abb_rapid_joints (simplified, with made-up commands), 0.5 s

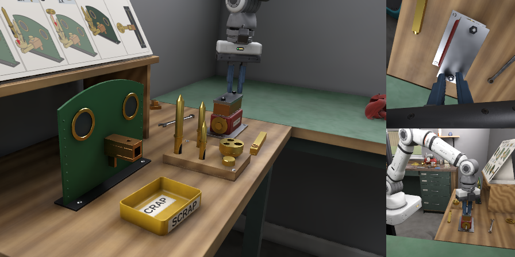R joints 12 32 87 0 62 41, 634 -117 929, 0 0 -100, 80 61 0, 16. Torso joints 406. Camera 205 720 1132, 52 -79 -33, -82 -57 6
MoveAbsJ [11.5,31.9,86.7,-0.1,61.7,41.2], v10, fine, tool0;
g_MoveTo 16.2;
Set_torso [406.4];

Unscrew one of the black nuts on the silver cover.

MoveAbsJ [11.4,31.8,86.7,-0.3,61.6,110.5], v10, fine, tool0;
